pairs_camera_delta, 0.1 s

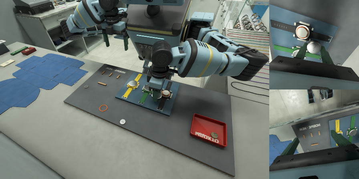R -98 -239 681, 5 70 71, 89 28 -35, 110. L 102 23 573, 5 70 72, -38 67 -63, 46. Base. Camera 493, -5 -70 -71

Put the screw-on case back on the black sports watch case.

R: position x=+0 y=+0 z=+0 | L: position x=+30 y=-25 z=+1 rotation rx=+0.1 ry=+0.3 rz=+0.2 grip=-10 | base forward=+0 left=+0 turn_left=+0.0
